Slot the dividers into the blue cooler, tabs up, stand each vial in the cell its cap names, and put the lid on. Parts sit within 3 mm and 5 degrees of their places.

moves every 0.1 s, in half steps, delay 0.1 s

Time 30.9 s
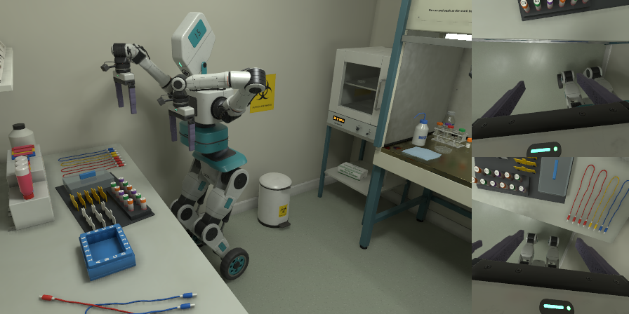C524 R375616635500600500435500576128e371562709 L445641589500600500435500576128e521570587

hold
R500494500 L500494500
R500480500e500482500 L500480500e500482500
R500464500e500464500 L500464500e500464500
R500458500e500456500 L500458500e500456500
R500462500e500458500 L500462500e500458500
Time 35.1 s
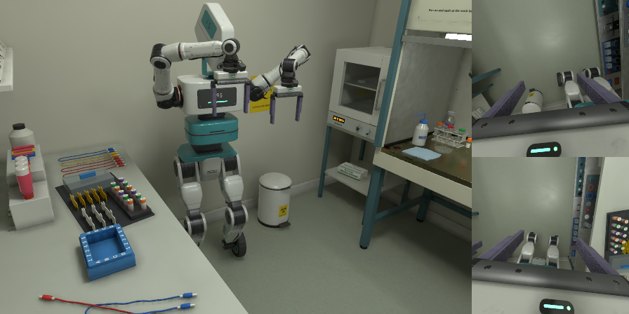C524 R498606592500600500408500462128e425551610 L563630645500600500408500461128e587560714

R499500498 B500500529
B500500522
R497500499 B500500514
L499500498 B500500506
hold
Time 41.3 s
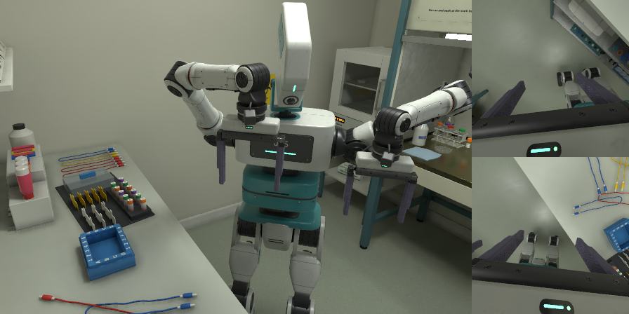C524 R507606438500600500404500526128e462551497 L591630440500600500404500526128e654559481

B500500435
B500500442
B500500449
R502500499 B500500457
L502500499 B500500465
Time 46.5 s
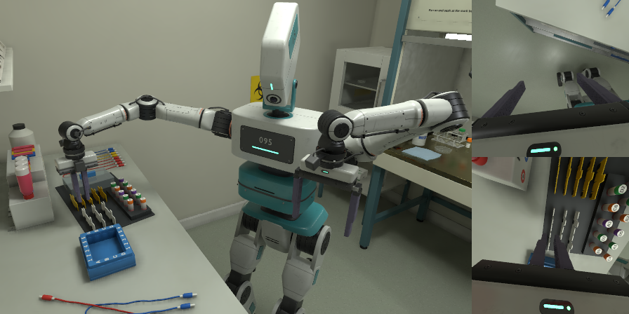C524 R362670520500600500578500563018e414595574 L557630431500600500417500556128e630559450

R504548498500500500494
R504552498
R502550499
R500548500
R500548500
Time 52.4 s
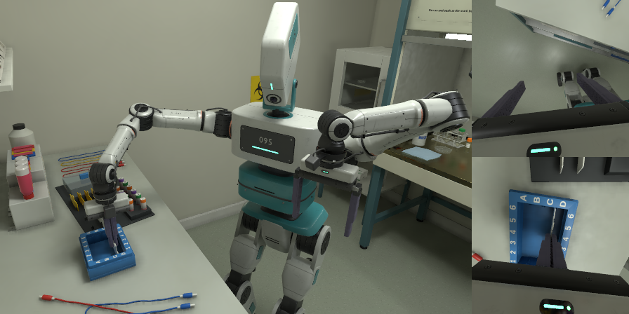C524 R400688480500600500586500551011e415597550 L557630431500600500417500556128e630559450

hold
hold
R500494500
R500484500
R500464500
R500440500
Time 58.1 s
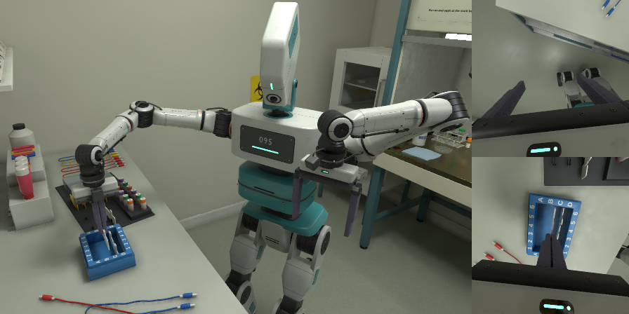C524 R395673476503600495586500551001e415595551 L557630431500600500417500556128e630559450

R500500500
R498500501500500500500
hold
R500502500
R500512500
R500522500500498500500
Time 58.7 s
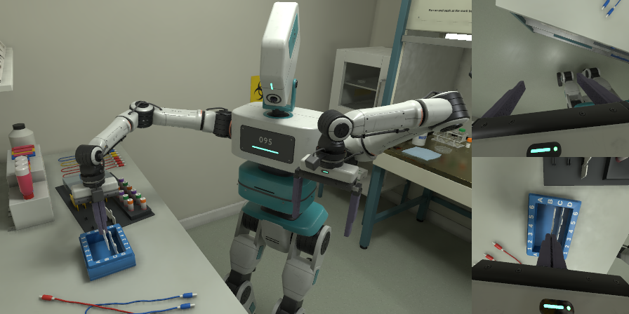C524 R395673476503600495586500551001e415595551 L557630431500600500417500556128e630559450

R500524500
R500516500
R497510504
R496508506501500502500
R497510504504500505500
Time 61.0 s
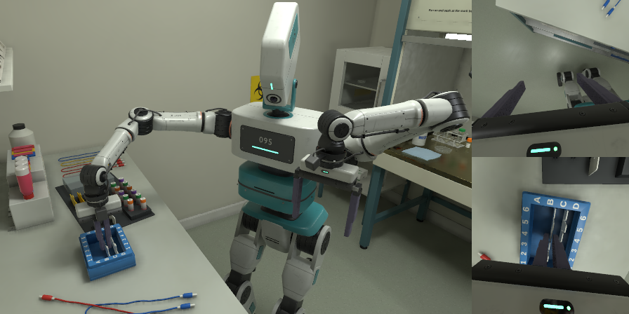C524 R395688477500600500586500552010e415600546 L557630431500600500417500556128e630559450

R500460500
R499442503
R492438526
R484444550500498500508
R473466575500496500500
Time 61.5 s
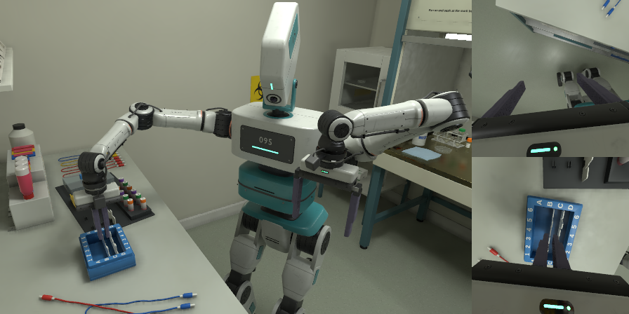C524 R394676479500600500586500552010e415595550 L557630431500600500417500556128e630559450

R469486590500492500500
R468498597502492499500
R469500594502492499500
R469500594502492499500
R468500595500492500500
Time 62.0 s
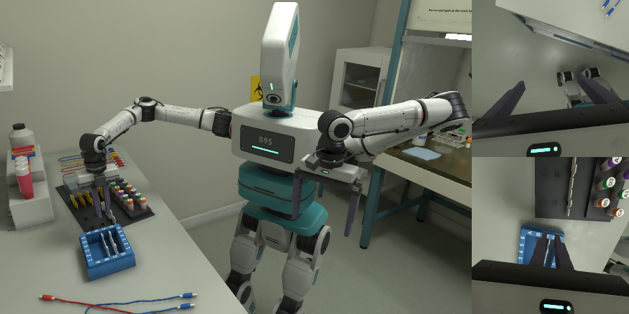C524 R387672502500600500582500557018e414596572 L557630431500600500417500556128e630559450

R468504595500492500500
R470510592502492499500
R474516576502494499500
R480522560
R487524537
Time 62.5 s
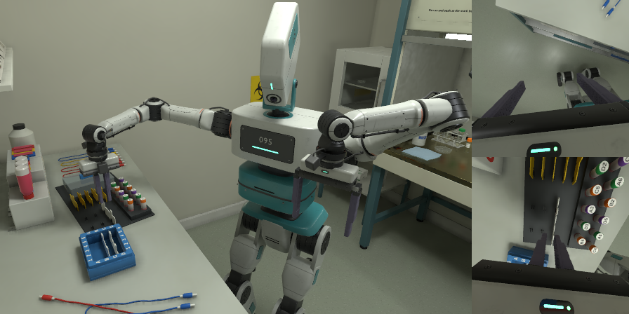C524 R380673525500600500578500562018e418602591 L557630431500600500417500556128e630559450

R494520516
R498512505
hold
hold
hold
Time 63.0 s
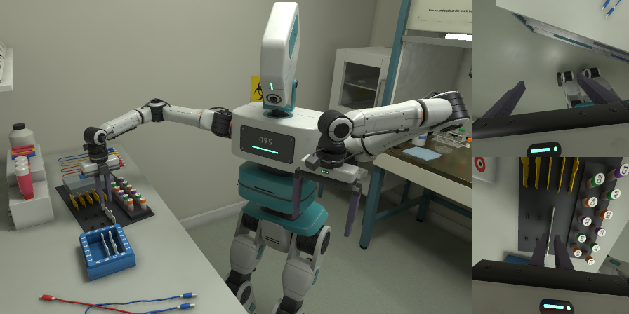C524 R377678532500600500578500563018e419604594 L557630431500600500417500556128e630559450

hold
hold
R501498497
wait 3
R500512500
R500526500
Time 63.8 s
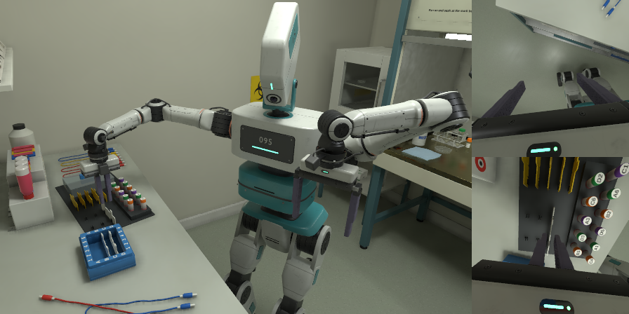C524 R377678532500600500578500563018e419604594 L557630431500600500417500556128e630559450

R501542502
R500552500500500500494
R500546500
R500532500
R500516500
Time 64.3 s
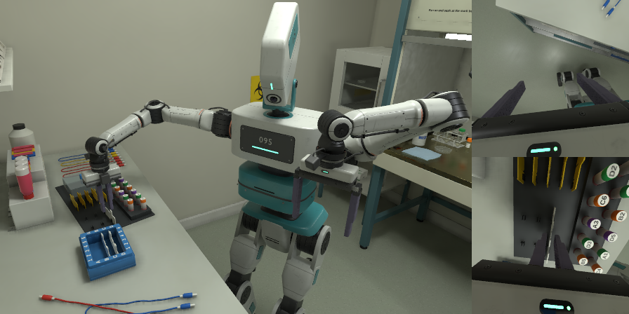C524 R377688532500600500578499563018e418605593 L557630431500600500417500556128e630559450

Re501494497
hold
R500498500500500500488
hold
hold
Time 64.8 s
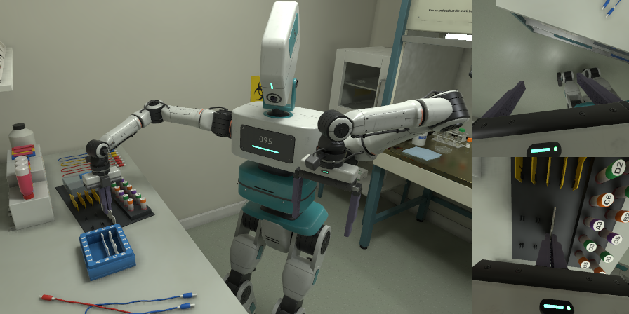C524 R377690532500600500578500563002e418605592 L557630431500600500417500556128e630559450

hold
hold
R500490500
R500476500
R499454498
R500434496
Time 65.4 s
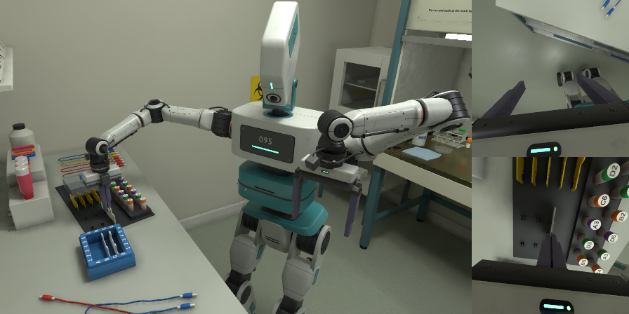C524 R377687532500600500578500563001e418604593 L557630431500600500417500556128e630559450

R505420482
R509418463
R514440431499504498500e487470453
R521466408497508499500e483462431
R523486398497508499500e485466421
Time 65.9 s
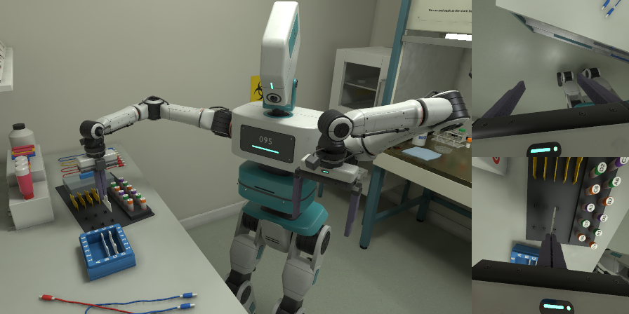C524 R380668521501600499579500561001e417600589 L557630431500600500417500556128e630559450

R524496396496508497500e487478417
R524502396496508497500
R524502396496508497500
R524504396496508497500
R523506398496508500500
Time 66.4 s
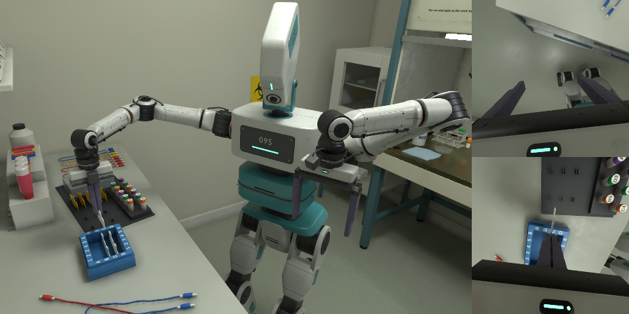C524 R386667492503600497584499555001e414594565 L557630431500600500417500556128e630559450

R520514411496506500500
R515520429497504499500
R508522456
R504520480
R500512496
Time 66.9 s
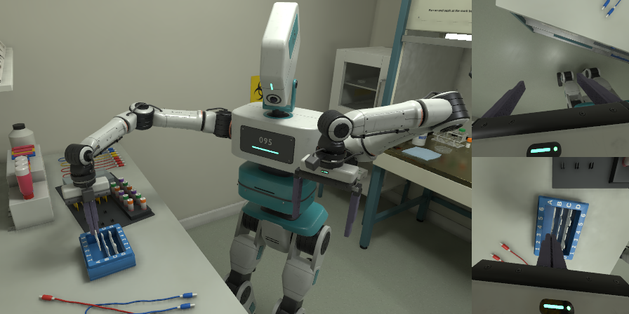C524 R390672474504600495586499551001e416595546 L557630431500600500417500556128e630559450

hold
hold
hold
hold
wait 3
R500512500
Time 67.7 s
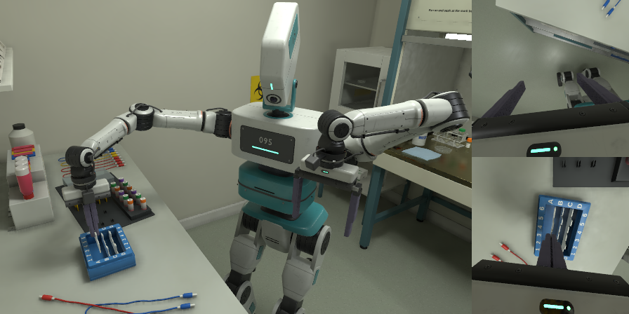C524 R389673473503600495586500551001e416596546 L557630431500600500417500556128e630559450

R500524500
R501524502
R501518502
R497512504
R496508506501500502500
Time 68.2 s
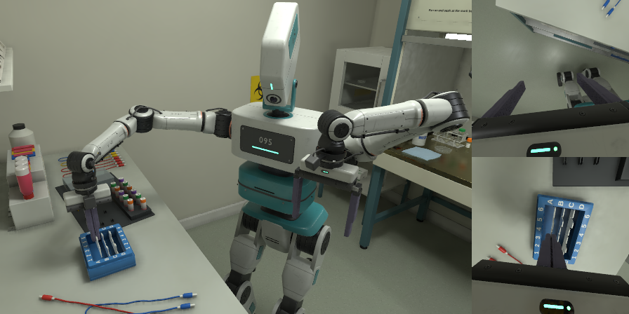C524 R390678473503600495586500551001e415598545 L557630431500600500417500556128e630559450

R497510504504500505500
R498514501509500505500
R500526500508502503500
R500536500505502502500
R500540500
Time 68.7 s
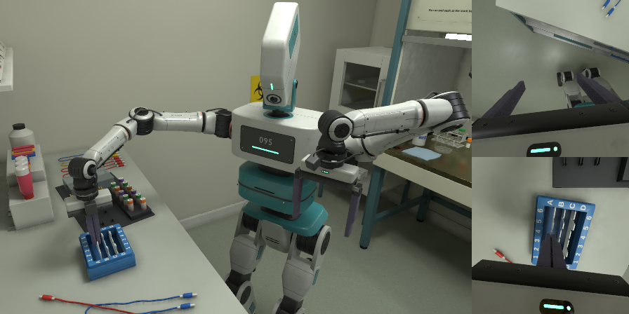C524 R389682473501600500586500551001e416599543 L557630431500600500417500556128e630559450

R500536500
R500522500
hold
hold
R500500500500500500510
R500500500500500500509
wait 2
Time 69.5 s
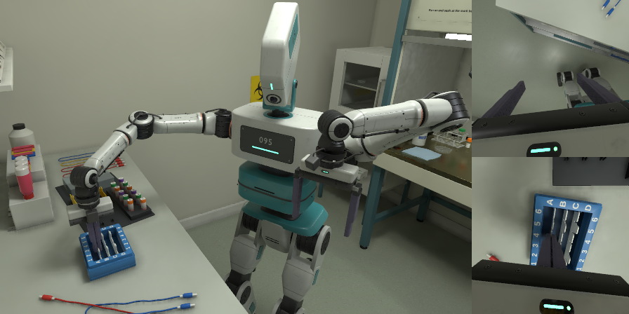C524 R389688473500600500586500551001e416602541 L557630431500600500417500556128e630559450

hold
hold
hold
R500490500
R500474500e502480504
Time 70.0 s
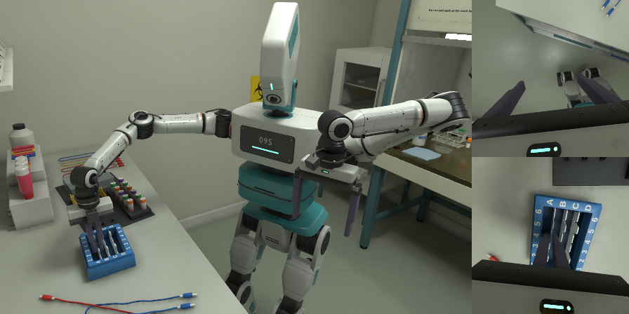C524 R389688474500600500586500551010e416602541 L557630431500600500417500556128e630559450

R500448500
R502430504
R507428534500508500500
R515438568497516499518
R520454593495526498500
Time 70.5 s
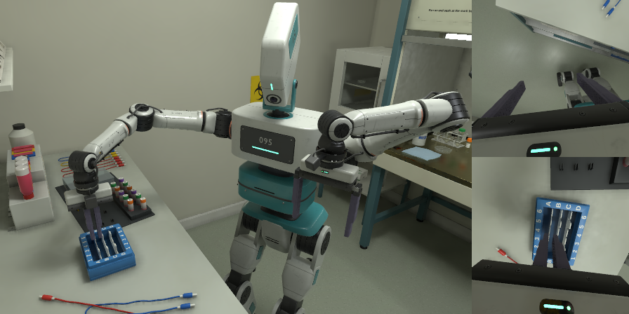C524 R390674476500600500587500549010e416595546 L557630431500600500417500556128e630559450

R519468602496534497500
R514480604496538495500
R504486602496538495500
R495490602496538497500
R488492596495538498500
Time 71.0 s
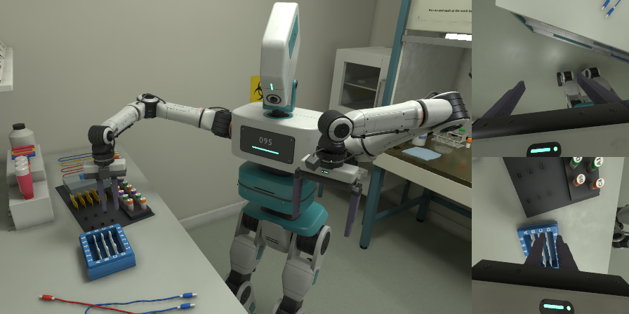C524 R394665503501600494598500521028e415595579 L557630431500600500417500556128e630559450

R480496589495538498500
R471498584496538500500
R459500577496538500500
R449500570496538500500
R440502564496538500500
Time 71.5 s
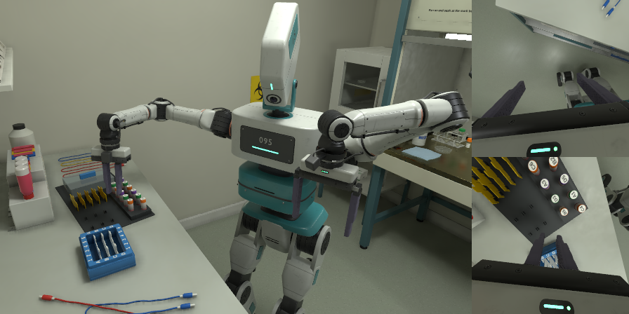C524 R388664527498599488599500484028e422606602 L557630431500600500417500556128e630559450

R433504559496538502500
R423506552496538502500
R413508546495538504500
R408510539495536504500
R403512533495536504500
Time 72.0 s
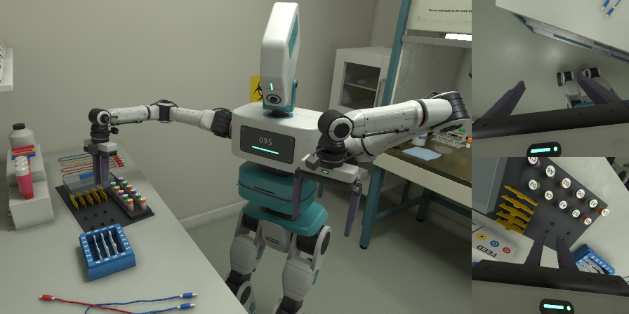C524 R369665543492599485587499450028e425609606 L557630431500600500417500556128e630559450

R397518525496538506500
R394526519498536505500e474472446
R407532513498528505500e475472439
R425536509498520505500e478486444
R452532505
